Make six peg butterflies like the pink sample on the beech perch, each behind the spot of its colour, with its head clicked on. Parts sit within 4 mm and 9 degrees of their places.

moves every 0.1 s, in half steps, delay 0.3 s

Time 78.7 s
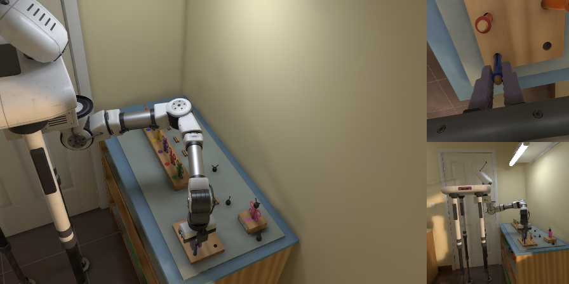C541 R512765414500600500589500546014e491692500

R498418502
R493404515
R488406532500500502500
R478430563
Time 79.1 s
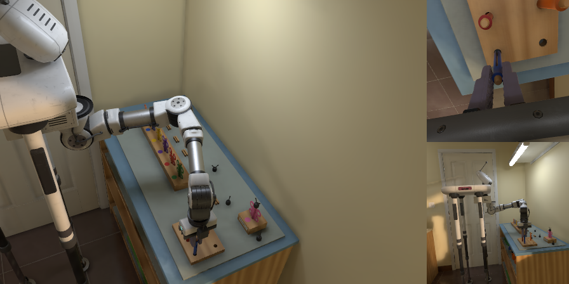C541 R512756414501600500589499546014e489686501

R469462590
R464486605e460496602
R461494609
R461498609
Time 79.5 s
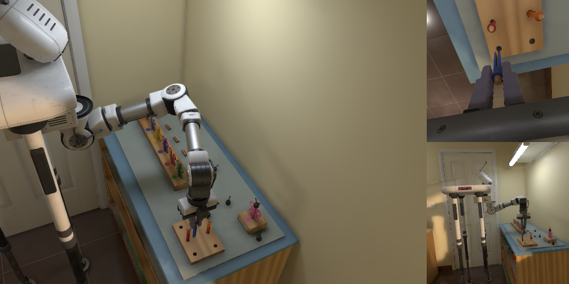C541 R509739423500600499589500546014e484678513

R461498609
R461500611
R461498611
R461498609
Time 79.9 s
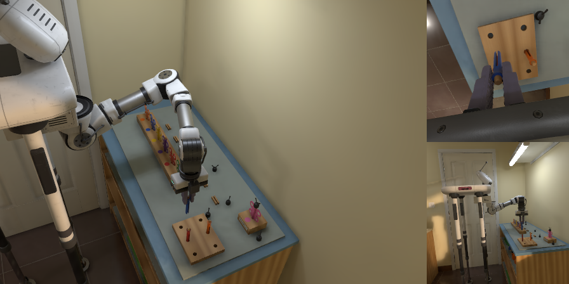C541 R501738445501600499589500546014e473679534

R461498609502502500500
R461498609
R461496609
R461496609
